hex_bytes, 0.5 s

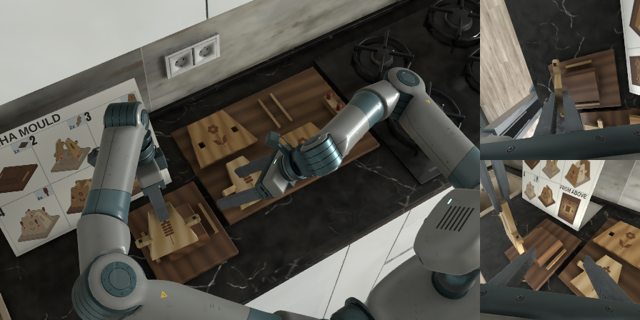R -4 1281 752, -71 70 11, 36 23 90, 100. L -158 1230 659, 19 95 -25, -38 30 87, 13. Base. Camera 1430, 1 84 54, 100 -1 0

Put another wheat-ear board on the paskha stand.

812A2689661D6719AE3897FF8538197FB967C5FFFF800800800
